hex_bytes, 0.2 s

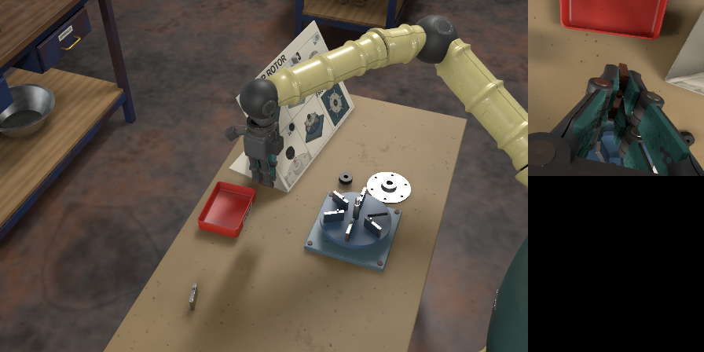R -23 1055 1073, 2 100 -1, 46 0 89, 7. Base. Camera 2030, -1 70 71, 100 2 0

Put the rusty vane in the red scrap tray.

A5A73D8E3803805960FFE800800800
